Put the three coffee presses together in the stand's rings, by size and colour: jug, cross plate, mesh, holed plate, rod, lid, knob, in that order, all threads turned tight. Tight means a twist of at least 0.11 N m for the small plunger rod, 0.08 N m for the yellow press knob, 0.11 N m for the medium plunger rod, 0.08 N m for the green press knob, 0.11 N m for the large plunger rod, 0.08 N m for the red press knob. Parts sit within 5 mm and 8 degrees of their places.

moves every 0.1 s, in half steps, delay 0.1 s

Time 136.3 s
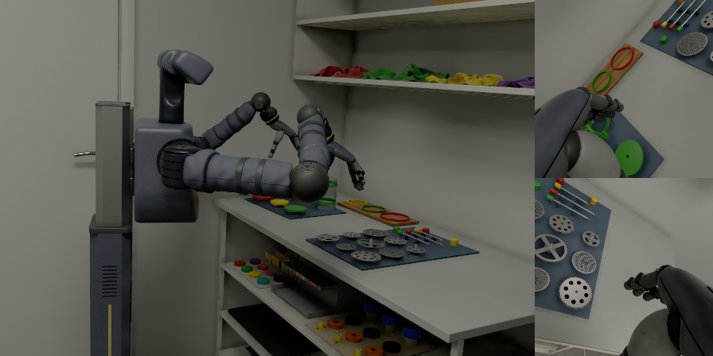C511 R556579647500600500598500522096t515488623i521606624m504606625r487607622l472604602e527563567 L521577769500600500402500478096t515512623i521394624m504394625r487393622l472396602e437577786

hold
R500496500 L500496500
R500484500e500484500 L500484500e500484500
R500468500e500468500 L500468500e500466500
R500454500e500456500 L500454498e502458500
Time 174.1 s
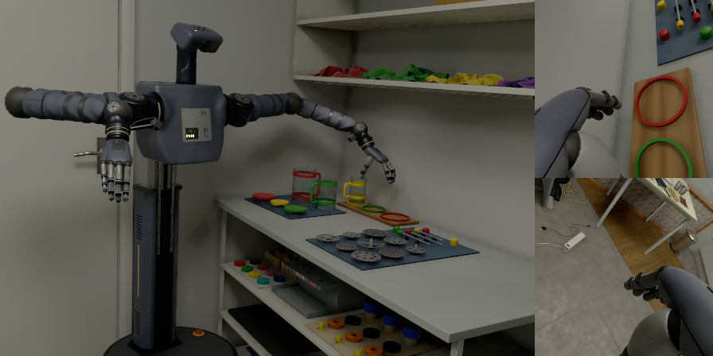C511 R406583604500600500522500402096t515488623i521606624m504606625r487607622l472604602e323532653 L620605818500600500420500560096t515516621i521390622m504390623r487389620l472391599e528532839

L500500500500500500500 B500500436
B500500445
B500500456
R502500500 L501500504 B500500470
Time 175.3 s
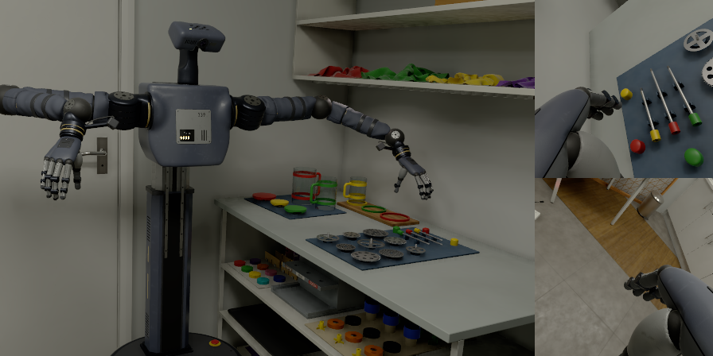C511 R378583597500600500497500400096t515488623i521606624m504606625r487607622l472604602e310532665 L639604752501600500438501579096t515516621i521390622m504390623r487389620l472391599e554532795

B563500500
B561500500
B556500500
B549500500
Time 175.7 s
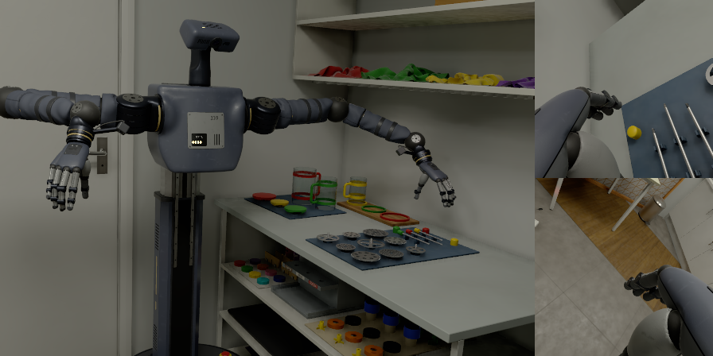C511 R391583573500600500497500400096t515488623i521606624m504606625r487607622l472604602e323532641 L652605728501600500438500579096t515516621i521390622m504390623r487389620l472391599e567532771

B539500500
B528500500
B515500500
B504500503
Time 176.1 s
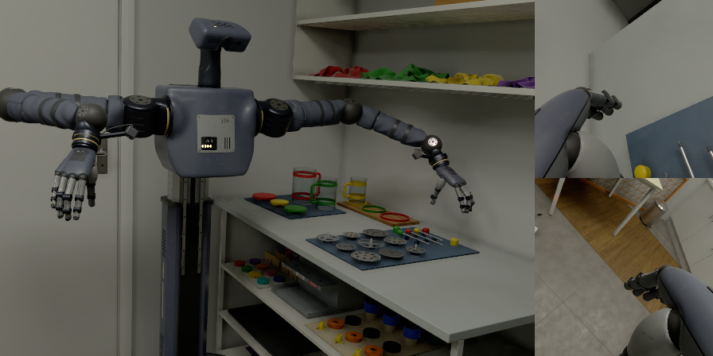C511 R400583557500600501497501400096t515488623i521606624m504606625r487607622l472604602e331532625 L660605712501600500438500579096t515516621i521390622m504390623r487389620l472391599e575532755

B499500510
B499500522
R502500500 L500500502 B500500534
L502502500 B500500545
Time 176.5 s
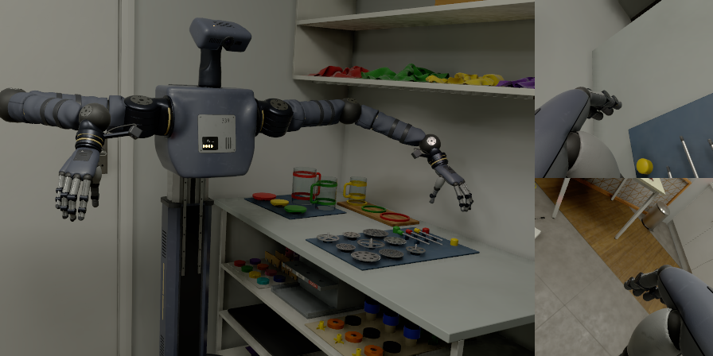C511 R404582555500600500500500400096t515488623i521606624m504606625r487607622l472604602e334532621 L659604718501600500436501577096t515516621i521390622m504390623r487389620l472391599e574532758

L502502501 B500500554
R500498502 B500500562
R500498502 B500500568
L499500502500498500500 B500500573
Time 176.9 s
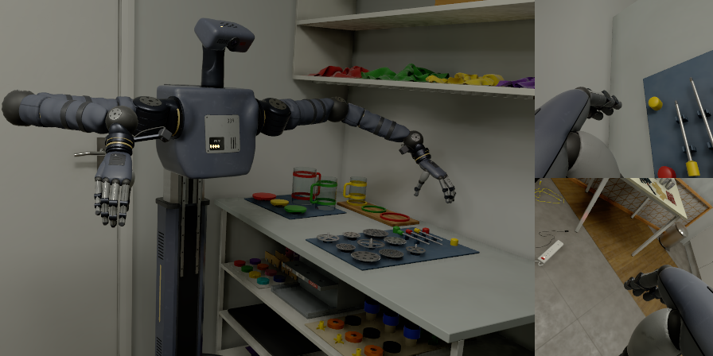C511 R427583549500600500516500401096t515488623i521606624m504606625r487607622l472604602e347532603 L654605751501600500425500566096t515516621i521390622m504390623r487389620l472391599e562532777

B500500576
B500500578
B500500577
B500500575
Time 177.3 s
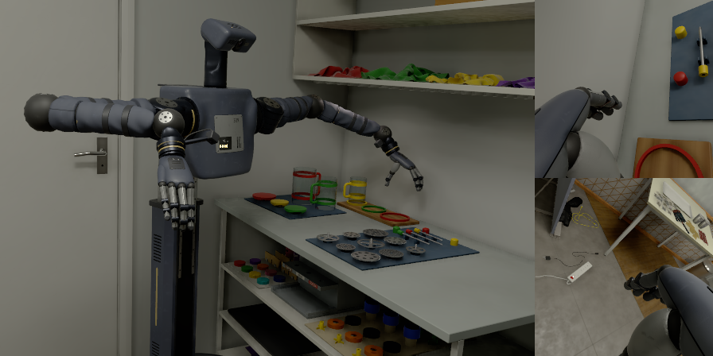C511 R462583548500600500538500408096t515488623i521606624m504606625r487607622l472604602e372532582 L636605796501600501411500546096t515516621i521390622m504390623r487389620l472391599e541532801

B500500571
B500500566
B500500559
B500500551
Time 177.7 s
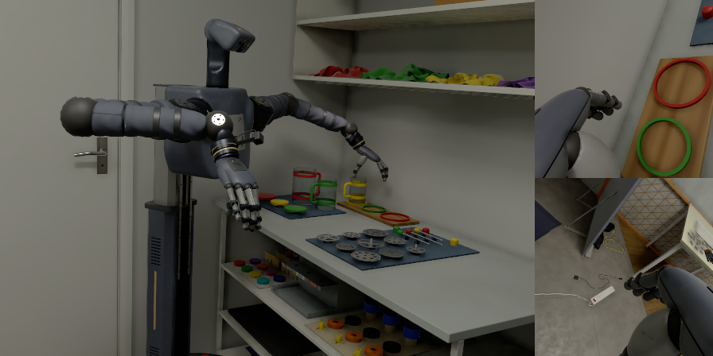C511 R494583554500600500557500418096t515488623i521606624m504606625r487607622l472604602e398532568 L610605834501600501403500526096t515516621i521390622m504390623r487389620l472391599e516532818

R498500500 B500500541
L501498498 B500500530
R498500499 B500500518
L501500496500502500500
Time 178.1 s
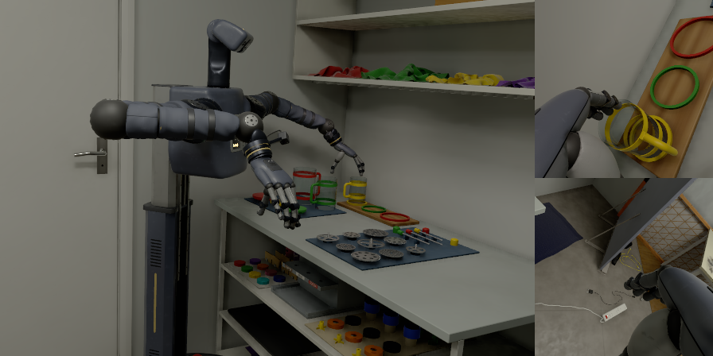C511 R512583561500600500567500426096t515488623i521606624m504606625r487607622l472604602e415532562 L590605854501600501401501513096t515516621i521390622m504390623r487389620l472391599e500532825

R498500499 L503500495
hold
hold
R500500500
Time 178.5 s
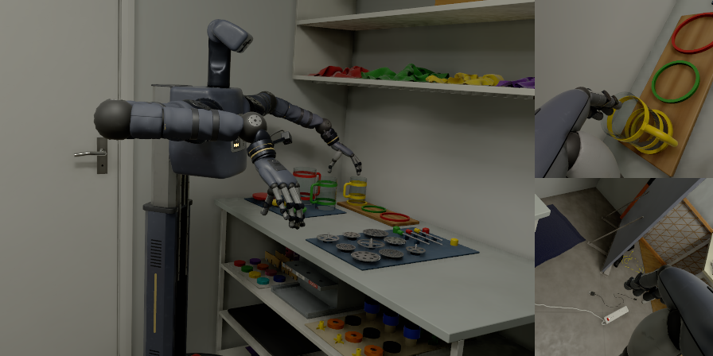C511 R513583562500600500568500427096t515488623i521606624m504606625r487607622l472604602e417532562 L589605855501600501401501512096t515516621i521390622m504390623r487389620l472391599e498532826

hold
hold
L488490484500502500500
L476478469500506500500
L461468456500508500500
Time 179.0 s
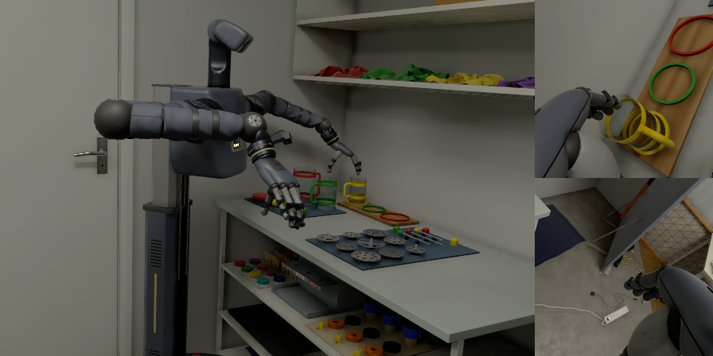C511 R513583562500600500568500427096t515488623i521606624m504606625r487607622l472604602e416532562 L588603853501600501401501514096t515516621i521390622m504390623r487389620l472391599e497531826

L451466442500510500500
L442474428498514500500
L436484421498516500500
L441494426498514500500
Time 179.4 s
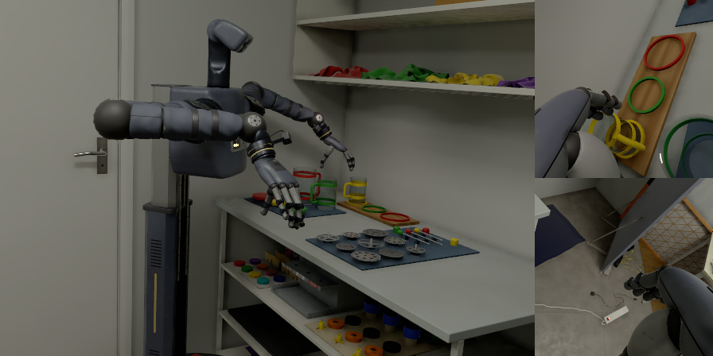C511 R513583562500600500568500427096t515488623i521606624m504606625r487607622l472604602e416532562 L577597839501600501403501523096t515516621i521390622m504390623r487389620l472391599e484523826

L450502438499510502500
L468514462499506502500
L486524483498504500500
L497518495
